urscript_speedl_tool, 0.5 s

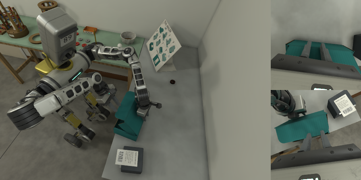R -54 690 415, 51 83 -22, -38 0 -92, 30. L 123 819 427, 19 98 -10, -44 0 -90, 30. Base. Camera 907, 6 79 61, 100 -7 0

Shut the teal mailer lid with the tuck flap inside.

speedl(in_tool([0.004, -0.011, 0.063, 0.03, -0.15, -0.03]), a=5) # right
rq_move(186) # right
speedl(in_tool([-0.001, 0.000, -0.004, 0.00, 0.00, 0.00]), a=5) # left
rq_move(186) # left
set_base([0.000, 0.000, 0.000])
